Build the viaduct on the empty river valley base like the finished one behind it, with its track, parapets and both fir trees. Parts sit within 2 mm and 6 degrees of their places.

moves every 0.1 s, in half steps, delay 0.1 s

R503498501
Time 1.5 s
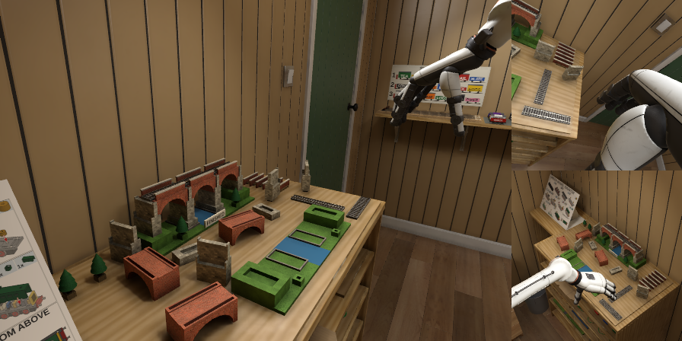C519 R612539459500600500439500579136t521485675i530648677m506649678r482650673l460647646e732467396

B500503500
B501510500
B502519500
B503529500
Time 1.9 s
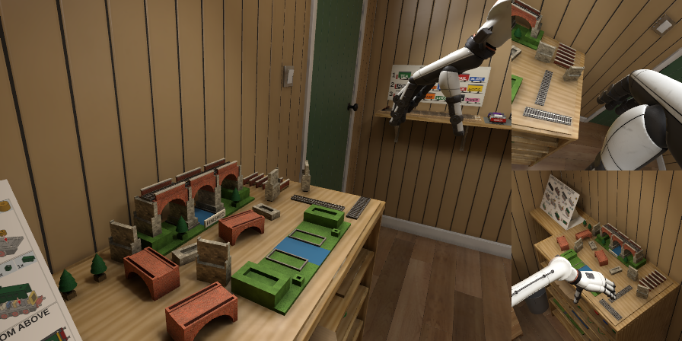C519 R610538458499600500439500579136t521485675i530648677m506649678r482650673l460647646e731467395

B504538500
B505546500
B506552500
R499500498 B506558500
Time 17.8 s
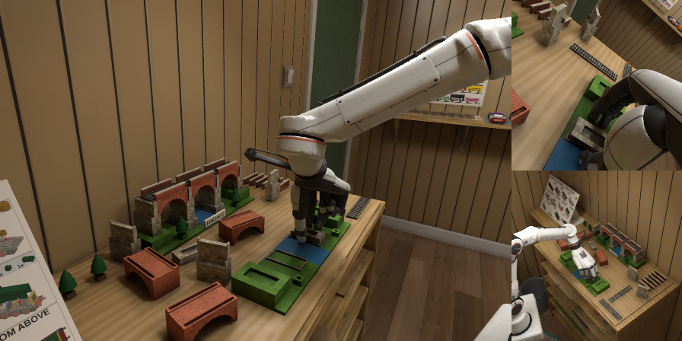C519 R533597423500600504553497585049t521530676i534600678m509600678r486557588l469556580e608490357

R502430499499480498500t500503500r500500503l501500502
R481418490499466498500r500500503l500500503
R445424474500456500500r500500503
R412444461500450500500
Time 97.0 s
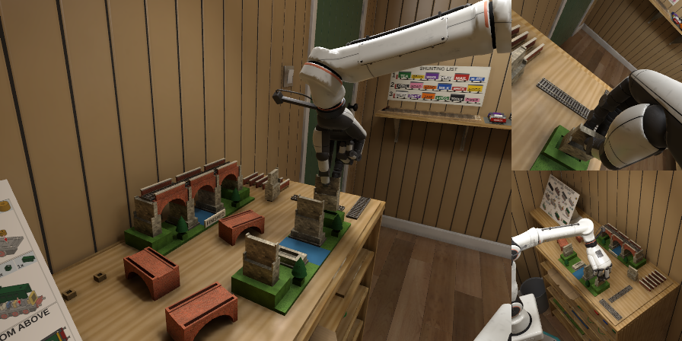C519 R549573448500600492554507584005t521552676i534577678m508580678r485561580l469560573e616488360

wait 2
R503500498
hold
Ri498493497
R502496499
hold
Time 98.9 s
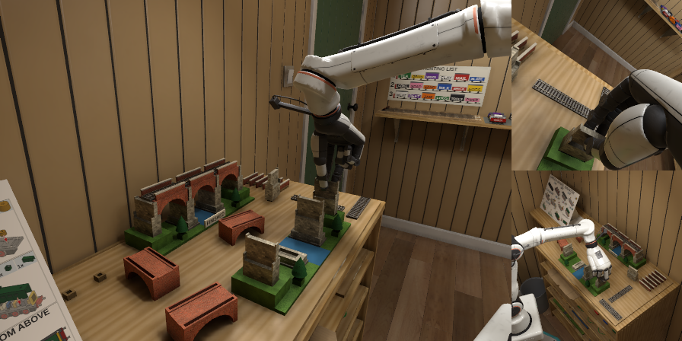C519 R548576448500600496561503579005t521552676i534577678m508580678r485561580l469560573e614489362

R501504486513500499500
R501504490508500498500
R501506495503500498500
hold
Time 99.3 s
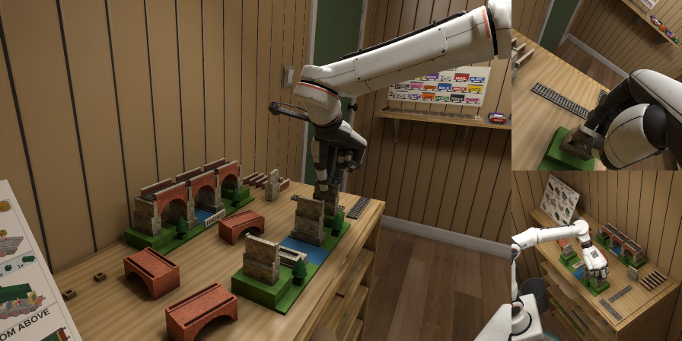C519 R548577446502600505561495579005t521552676i534577678m508580678r485561580l469560573e615488359

R503500498
hold
hold
Rt502509497i499495498
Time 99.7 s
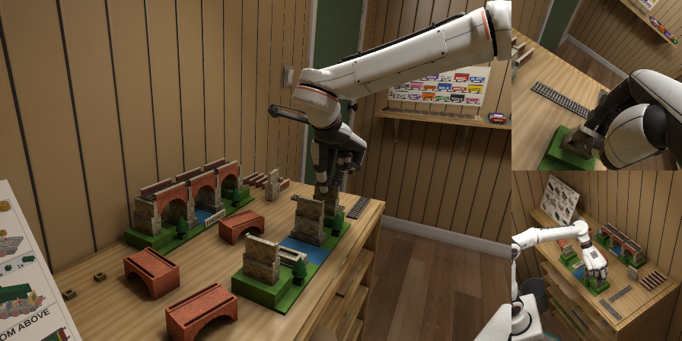C519 R548578445502600506561494579005t521552676i534577678m508580678r485561580l469560573e615488359

Rt501503499i500498499m500499499
Rt500499500i500501500m500501500
Rt500499500i500501500m500502500
Rt500498500i500502500m500502500
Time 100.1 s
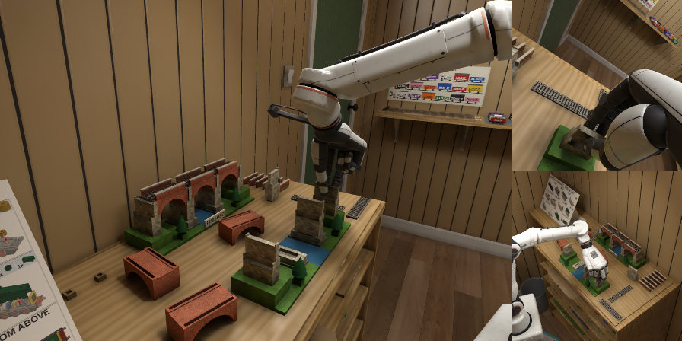C519 R548578445502600506561494579008t521550676i534578678m508581678r485561580l469560573e615488359

Rt500498500i500502500m500503500
Rt500495500i500507500m500505500r500499502l500499502
Rt500495500i500509500m500506500r500500505l500500504
Rm500505500r500498505l500498505
Rr500497509l501497508
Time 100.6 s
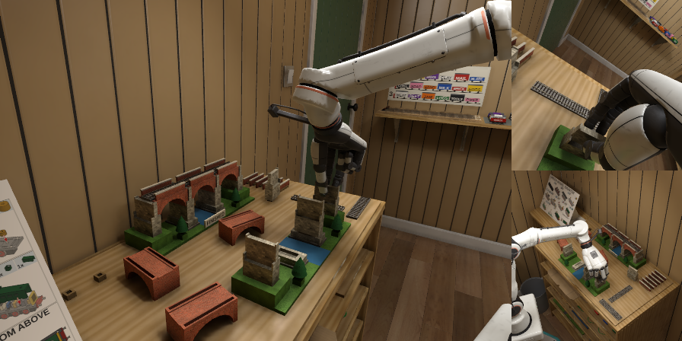C519 R548578445502600506561494579019t521546676i534585678m508586678r486560582l468559574e615488359

Rl502496505
R503488501r500501505l501499503
R503474501500498500500r500500503l501500502
R500456500500488500500r500500503l501500503
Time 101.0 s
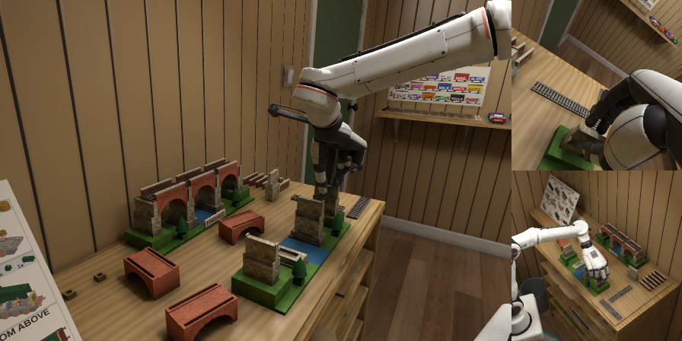C519 R548577445502600505561494579023t521544676i534589678m508589678r486558590l469556582e615488359

R499448503500474500500l501500502
R492458514500460500500r500499502l500500502
R481476527500452500500l500500501
R471490538500448500500
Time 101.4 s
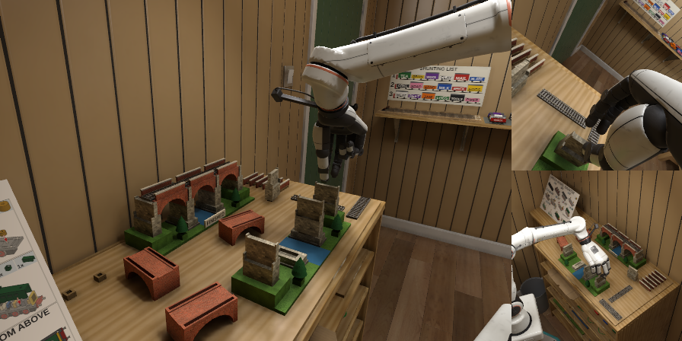C519 R547568447502600506546494589024t521544676i534589678m508589678r486557593l470556584e621487356

R470496543501448502500
R466500545501448502500
R464502546499448503500
R463502547500448504500
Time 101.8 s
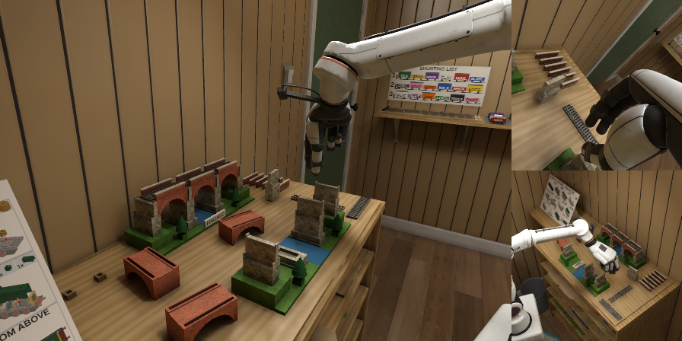C519 R540567456501600505507495600024t521544676i534589678m508589678r486557594l469556585e622487356

R464502549502448503500
R464502549502446503500
R465502551500448504500
R468502549500452504500
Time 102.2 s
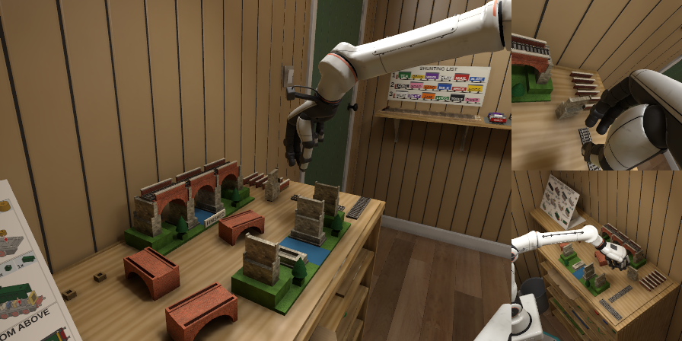C519 R531568466499600504467496594024t521544676i534589678m508589678r486557594l469556585e619488361

R468502544502454503500
R470502543502454503500
R470502543501454502500
R470504543500454504500
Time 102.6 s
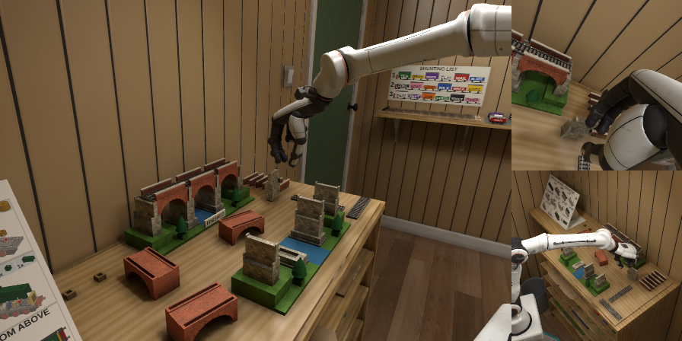C519 R524568476498600503436496576024t521544676i534589678m508589678r486557594l469556585e614491371

R469510539500452504500
R478514529499458503500
R489520513499474503500
R499518503
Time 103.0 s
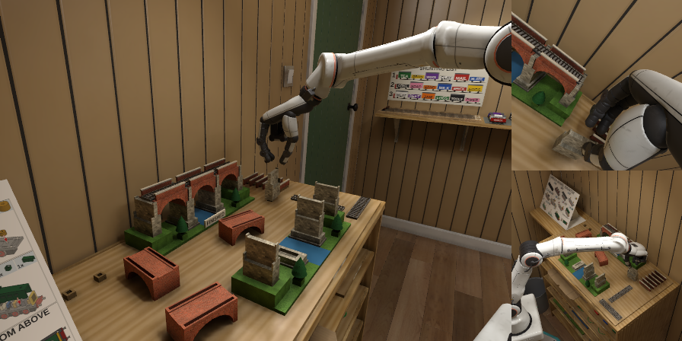C519 R517570485497600503413496549024t521544676i534589678m508589678r486557594l469556585e608498385

R502508499499498503500
hold
R502500499
hold
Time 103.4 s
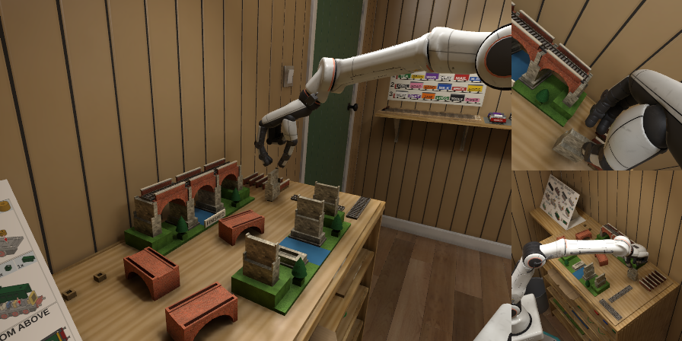C519 R517573485496600502411495545024t521544676i534589678m508589678r486557594l469556585e607499387

R501504497
R499514498
R499526498
R502536499
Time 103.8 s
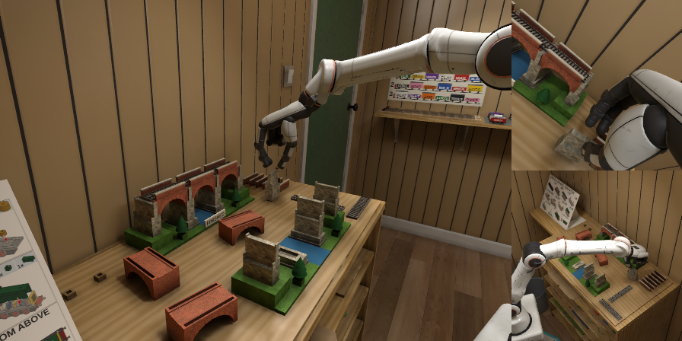C519 R517574485496600502411495545024t521544676i534589678m508589678r486557594l469556585e607499387

R502534499
R502524499
R502512499
hold
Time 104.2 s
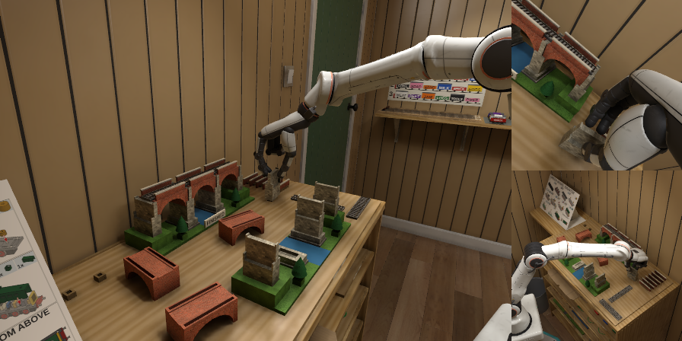C519 R516582485496600502411496545024t521544676i534589678m508589678r486557594l469556585e606500388

hold
hold
Rt500504500i500495500m500496500
hold
Ri500495500m500496500
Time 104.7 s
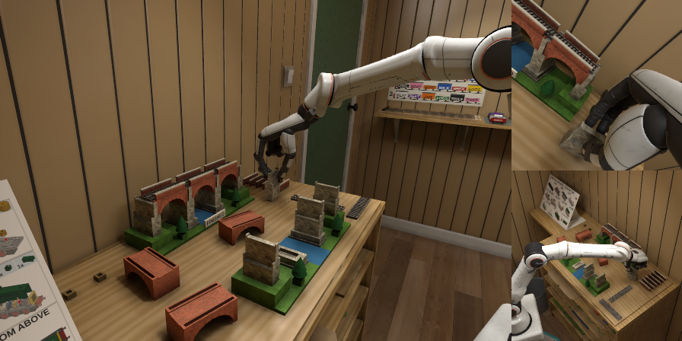C519 R516582485496600502411495545020t521546676i534587678m508587678r486557594l469556585e606500388

Rt500503500i499495500m501495500
Rt500503500i500495500
Rt500503500i500494500m500495500
Rt500503500i500494500m500495500
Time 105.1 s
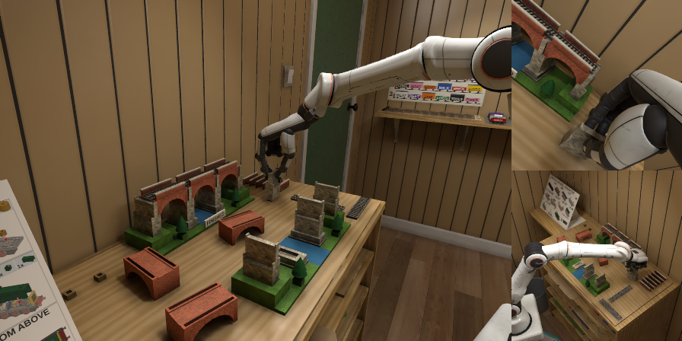C519 R516582485496600502411495545010t521550676i534580678m509582678r486557594l469556585e606500388

Rt500501500i500499500m500495500
Ri499498499m500499500
Rt501506499i499497499m500499499r500500498l501500499
Rt501511497i499494498m499497498r500500496l501500496
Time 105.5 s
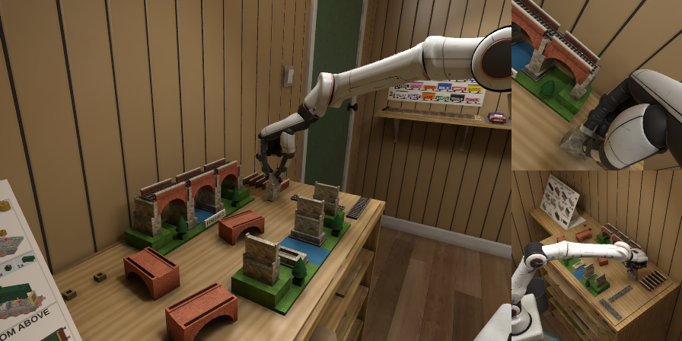C519 R516582485496600502411495545008t521549677i534578678m509579678r486557594l469556585e606500388

Rt501513496i499493498m499495497r500500496
R502494499r500500496l501501496
R502482499498498501500t501512496i498492497m500493497r500500496l501501496
R503466489499492503500r500500496
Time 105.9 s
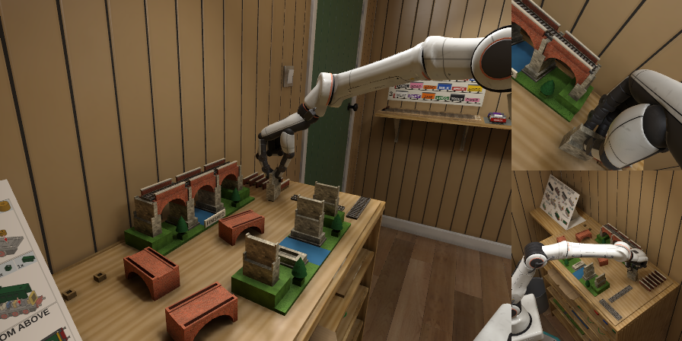C519 R516582485496600502411496545005t521551676i534577678m509579678r486557589l470556580e606500388

R504450475502480503500r500501496l500501497
R505444449500470504500i499493498r500501496l500501497
R506450418498462504500
R508456394498458504500t502513496r500501496l500501497
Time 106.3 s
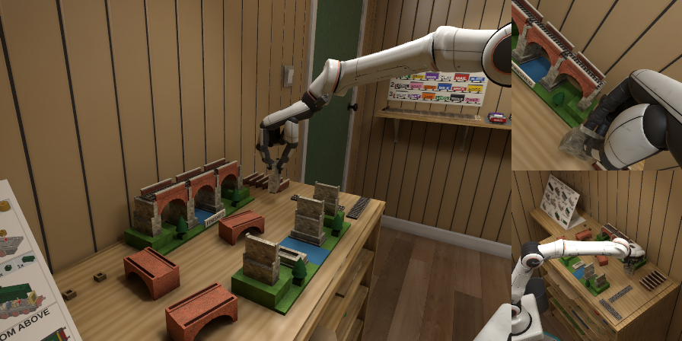C519 R517572477493600501405493529005t521551676i534577678m509578678r486557584l470558576e609498386

R505458386498456504500
R507460385496456505500
R506462388495458503500r499502498l500501498
R506462388495458503500
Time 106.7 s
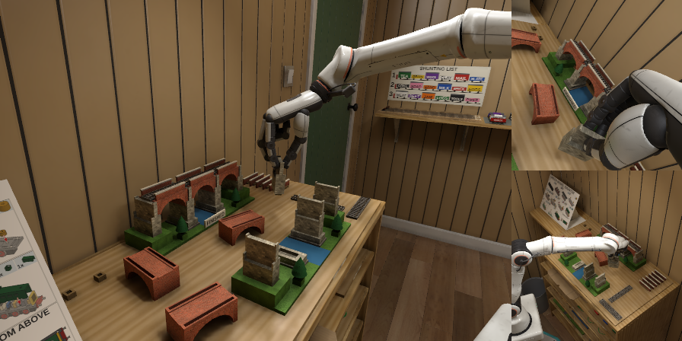C519 R518563453489599499401489497005t521551676i535576678m509579678r486558581l469559574e614492375

R505462386493456504500
R506462388492456502500r500502499
R507462385492456502500
R507468385492454502500
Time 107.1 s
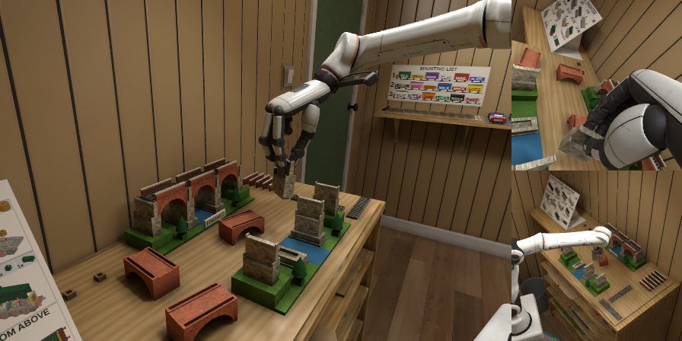C519 R519555428488599493407486466005t521551676i535576678m509579678r486560579l469559572e618489367

R506484390492450502500
R504512407491448501500
R502550436491448501500
R502578464490452499500
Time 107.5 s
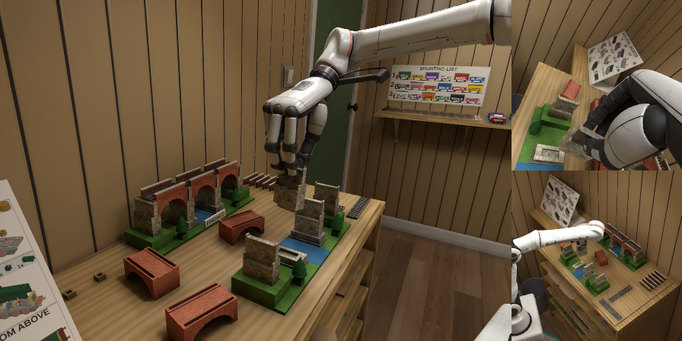C519 R520555406490599487426483435005t521551676i535576678m509579678r486561579l469559572e618489364

R501582486490462499500
R501570497493474500500
R503550501497486499500
R503526498497494499500
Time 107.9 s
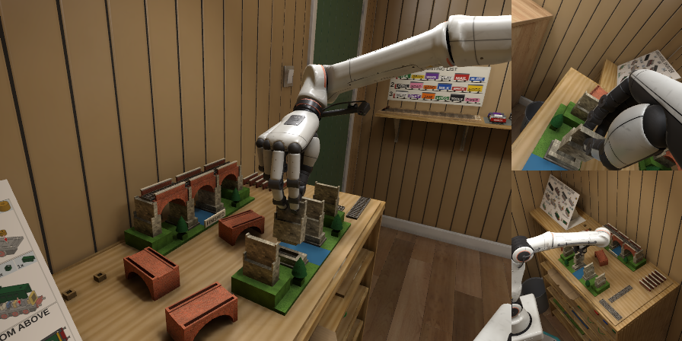C519 R519572403494598480445480419005t521551676i535576678m509579678r486561579l469559572e609493372

R503508498
hold
hold
R502498499499504498500
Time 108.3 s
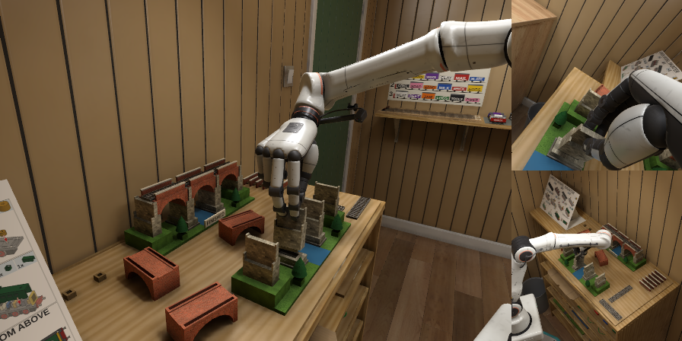C519 R520574402494598479446479419005t521551676i535576678m509579678r486561579l469559572e607494374

R502502499499506498500
R501502497497508499500
R501502497497508499500
R502504499
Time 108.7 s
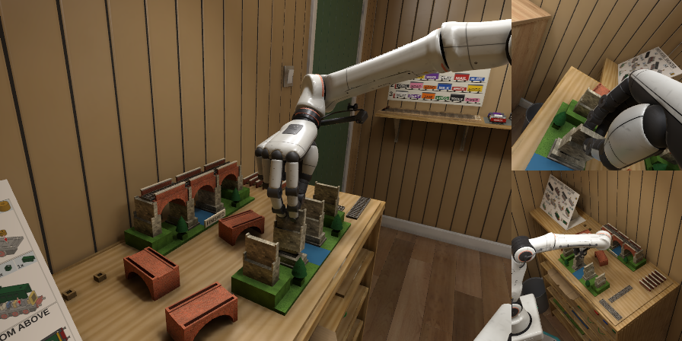C519 R519575402494597478442479422005t521551676i535576678m509579678r486561579l469559572e607493374

R503506501
R502504503
R502500503502500499500
R499500494511500498500
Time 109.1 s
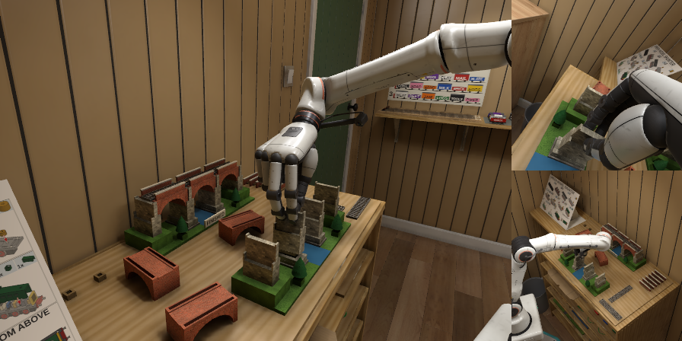C519 R519576403495597478441479422005t521551676i535576678m509579678r486561579l469559572e607494374

R499500482518500499500
R500500477520500498500
R501500481519500496500
R499502487512500497500
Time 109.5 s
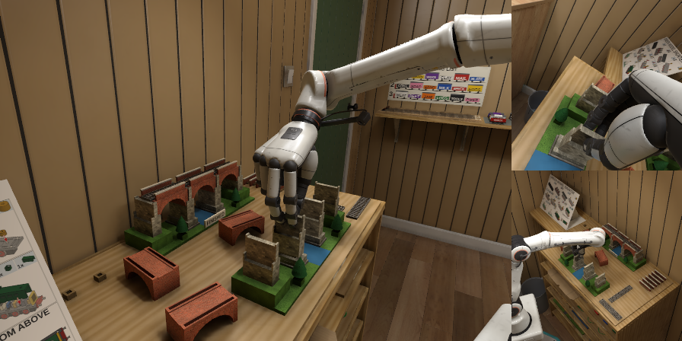C519 R519577400497599489440490420005t521551676i535576678m509579678r486561579l469559572e610492369

R499502491507500500500
R502502496
hold
hold
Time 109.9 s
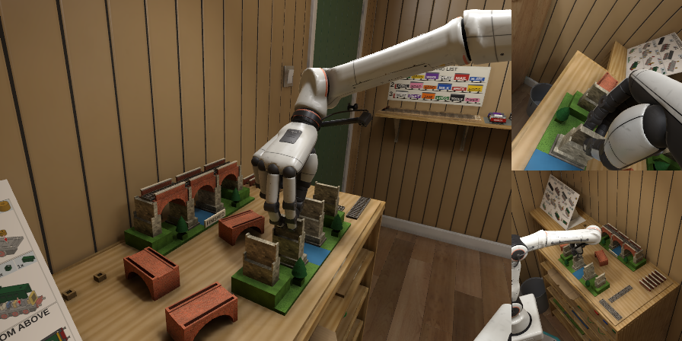C519 R518578399497600495440494420005t521551676i535576678m509579678r486561579l469559572e611490366

Rt501507499i499497499m499497499
Rt500499500i500499500m500499500
Ri500501500m500501500
Rt500498500i500502500m500502500
Rt500499500i500503500m500503500
Rt500498500i500503500m500503500
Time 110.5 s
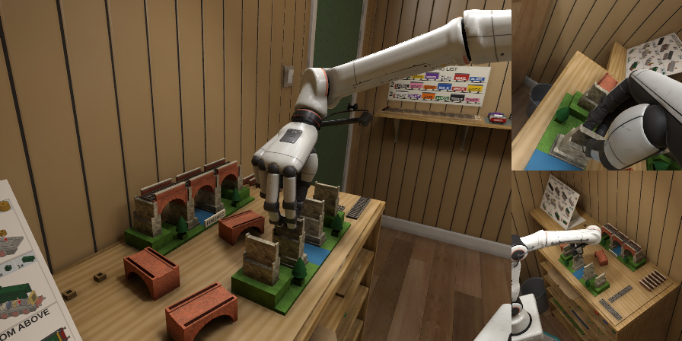C519 R518578399497600494440494420009t521549677i535578679m509580678r486561579l469559572e611490366

Rt500494500i500509500m500506500r500498505l501498504
Rt500496500l500498504
Rt500499500i499506500r500497510l501497508
Rl500499505
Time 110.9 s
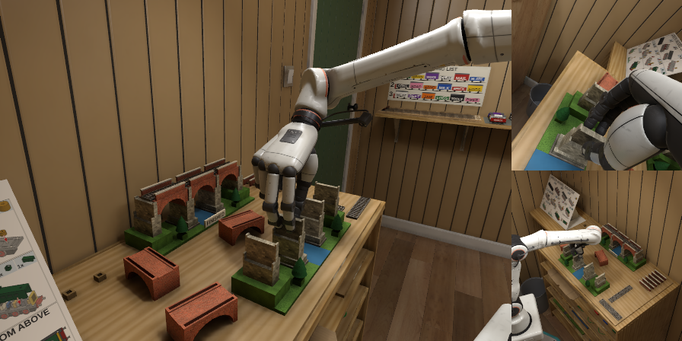C519 R518578399497600494440494420020t521544677i535586679m509586678r486559583l469558575e611491366

R502494499r500500505
R502488499r500500503l501500502
R503476501r500500503l501500502
R503464501l501500502
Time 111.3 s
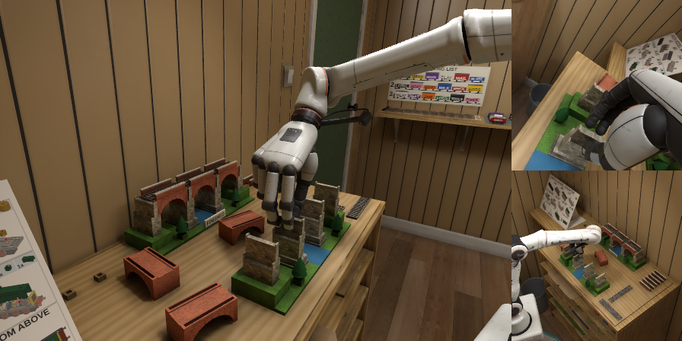C519 R518577399497600494440494420020t521546677i534587679m509587678r486558590l469556580e611490366

R503462498r500499502l500500503
R502470499
R502482499l500499502
hold
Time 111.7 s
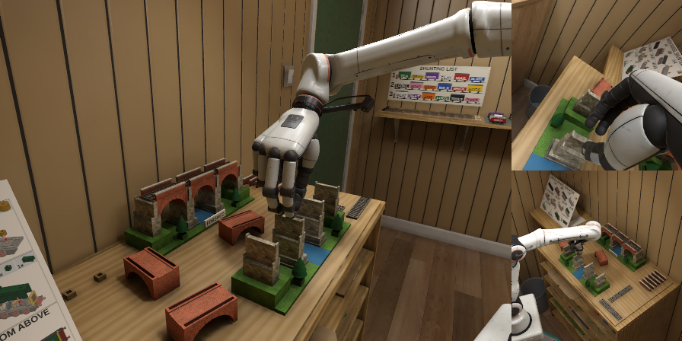C519 R518570399497600494440494420020t521546677i534587679m509587678r486557593l469556584e613490365

hold
Rl501500500
hold
R502492499t500495500i500504500m500505500
R499482498t500490500i500510500m500511500
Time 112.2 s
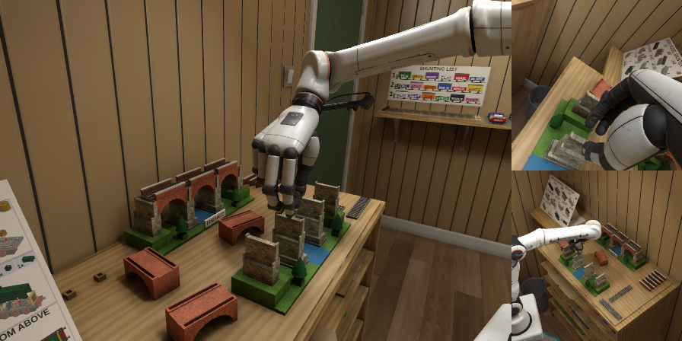C519 R518569399497600494440494420020t521546677i534588679m509587678r486557593l470556585e613490365

R480478493502502499500t500485500i500515500m500516500
R451484487502504499500t501483500i500517500m500517500
R422500481502504499500t501485500i500515500m500514500
R403518476503504501500
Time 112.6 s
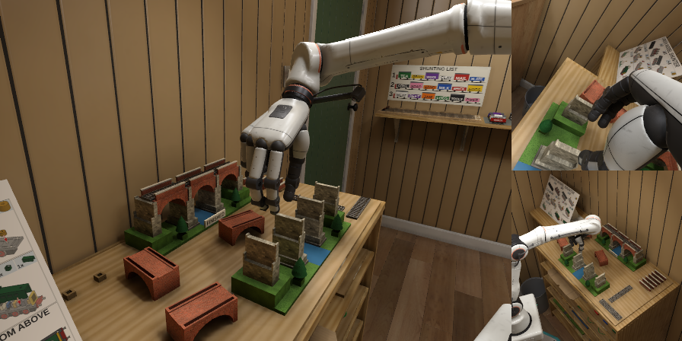C519 R510566397498600495439495421055t521529677i534605679m509605678r486557593l470556584e610491366

R393528472503504501500
R391530471
R393530472502504503500
R391530471
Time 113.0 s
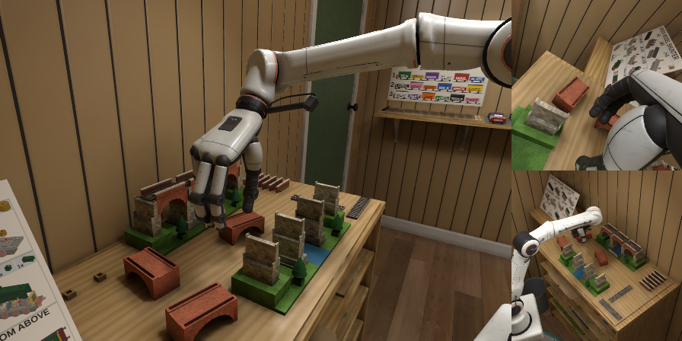C519 R487572391500600496437497422068t522522677i534611679m509611678r486557593l470556584e595497371

R390530469503504505500
R392530473505504504500
R400528475502504503500
R415530478502504503500
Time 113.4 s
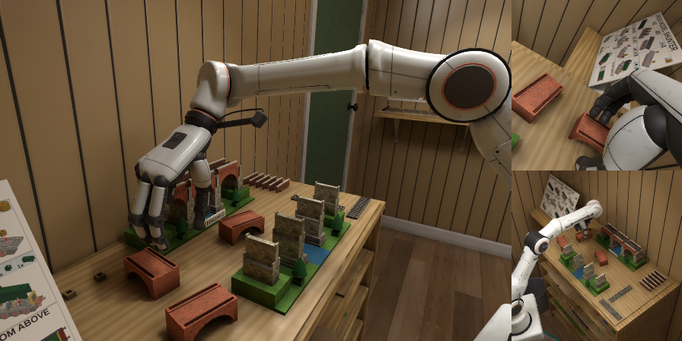C519 R463579385501600499435499424068t522522677i534611679m509611678r486557593l470556584e577509373

R443528485
R474524492
R496518500500502504500
hold
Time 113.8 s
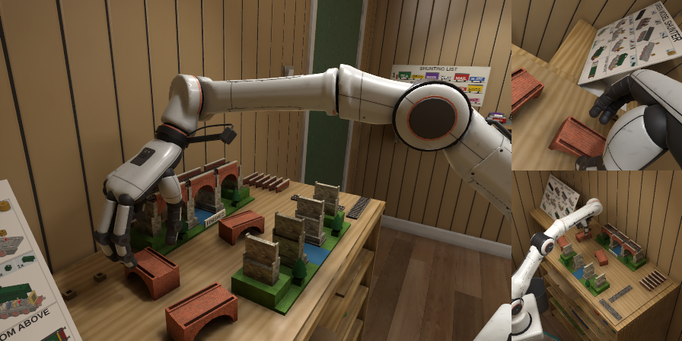C519 R452585382500600499434500425068t522522677i534611679m509611678r486557593l470556584e567520374

R503500501
R503498501
hold
hold
hold
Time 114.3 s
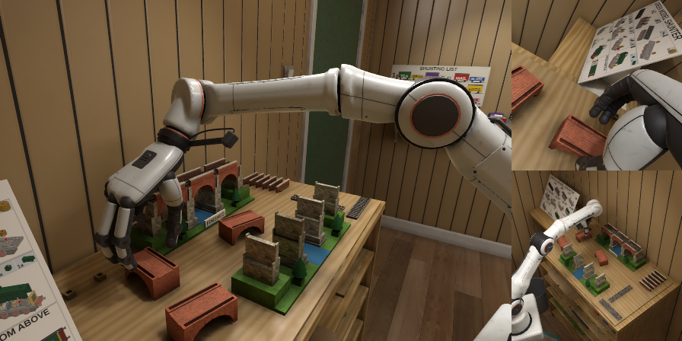C519 R452586382499600499433499425068t522522677i534611679m509611678r486557593l470556584e567519374

R503496501
hold
hold
hold
R503506501
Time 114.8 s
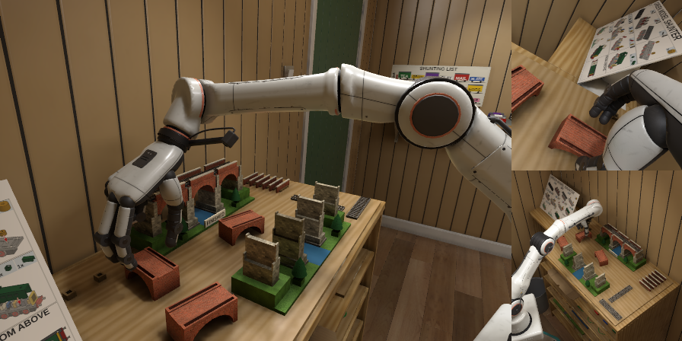C519 R452585382499600499433499425068t522522677i534611679m509611678r486557593l470556584e567519374

R503516501
R502524499
R503526498
R503522498
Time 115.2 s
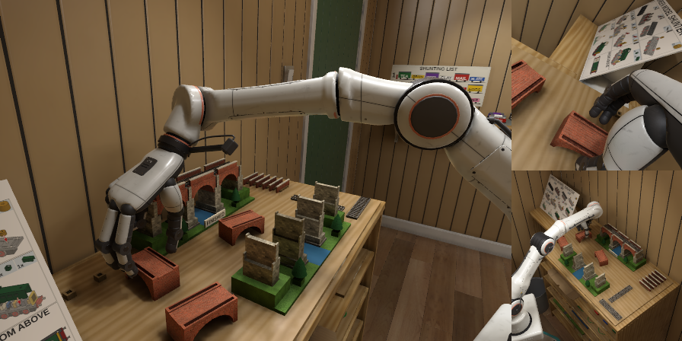C519 R452590382499600499433499425068t522522677i534611679m509611678r486557593l470556584e567520374

R503512501
R503504501
hold
hold
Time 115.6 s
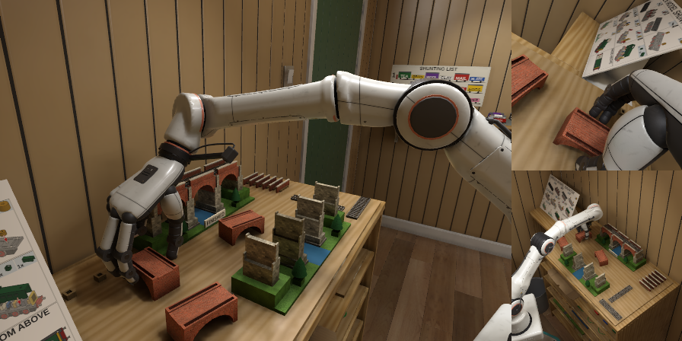C519 R452593382499600499433499425068t522522677i534611679m509611678r486557593l470556584e567520374

hold
Rt500507500i500494500m500494500
hold
Ri500494500m500494500
Rt499504500i500493500m500494500
Rt499504500i500493500m500494500
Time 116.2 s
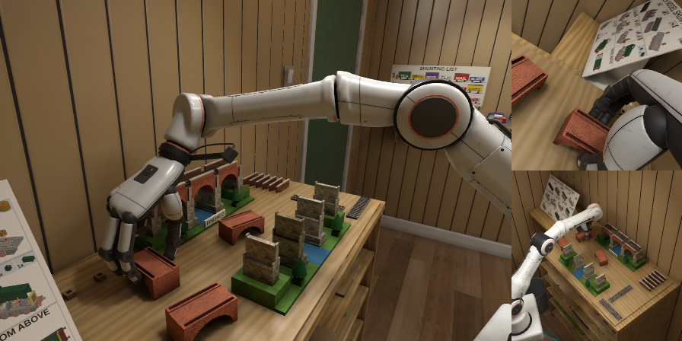C519 R452593382499600499433499425056t522528677i534606679m509605678r486557593l470556584e567520374

Rt500499500i500493500m500499500
Rt501504499i500498499m500498499
Rt501510498i499497498m500497498r500501497l500500497
Rt501515497i499496498m500494498r500500496l501500496
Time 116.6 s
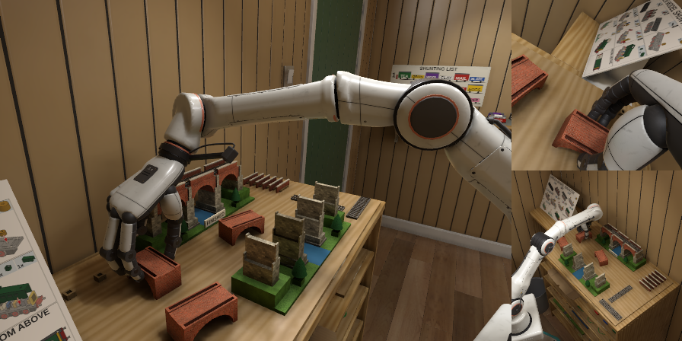C519 R452593382499600499433499425054t521527677i534601679m509602678r486557593l470556584e567520374

Ri499494499r500500496
R503490498t501513498r500500496l501501496
R503478498500502500500i499493499r500500496
R503456501501512502500r500500496l501501497
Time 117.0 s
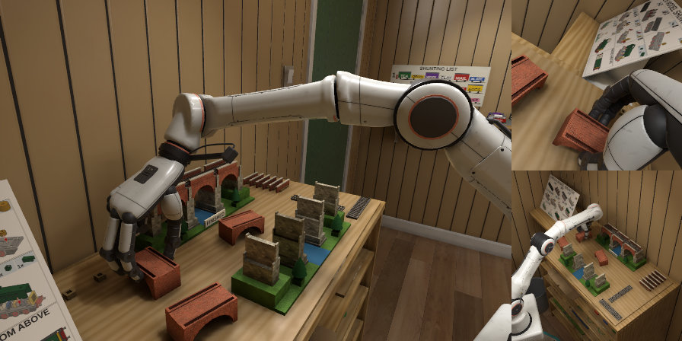C519 R452592382499600499433499425051t522530676i534602678m509602678r486557589l470556580e567520374

R503434501501528502500r499501496l500501497
R516422500501538502500
R538426501503544501500r500501496l500501497
R557436502503546501500
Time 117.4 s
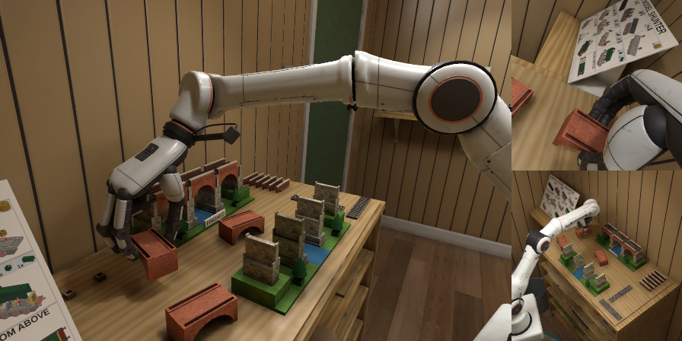C519 R453580382499600499421499439051t522530676i533602678m509602678r486557584l470558576e574511371

R571446503503548501500r500501497l500501497
R582456506503546501500
R594460506503548501500r499502498
R601462506503550501500
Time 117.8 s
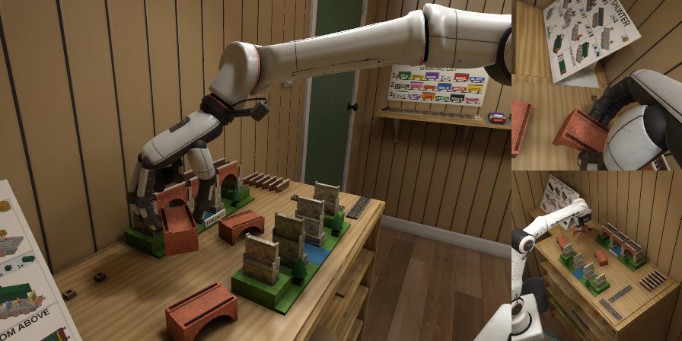C519 R467569384498600501404498472051t522530676i533602678m509602678r486558581l469559573e596495362

R608464507503552498500
R611464507502552496500r500502499l500501499
R607464509504552495500
R607466509504554495500
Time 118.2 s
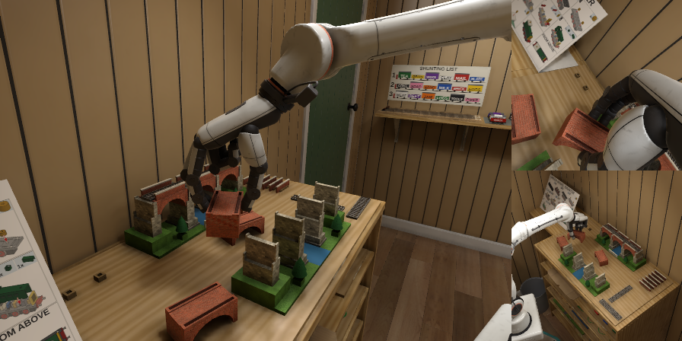C519 R490561385498600502401497511051t522530676i533602678m509602678r486560580l469559572e622487352

R590484508504552495500
R569506506504546495500
R537522504503532494500
R513526502501516495500
